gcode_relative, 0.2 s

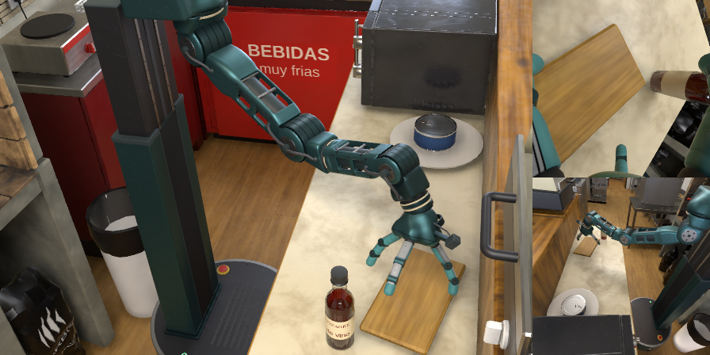R 608 -395 80, -14 -54 -83, -94 -19 28, 148, tips 0 -101 141, 88 51 142, -87 50 142. Camera 655 -1253 1035, -27 74 -62, 96 28 -8

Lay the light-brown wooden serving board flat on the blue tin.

G91 G1 X0.0 Y-0.1 Z-9.6
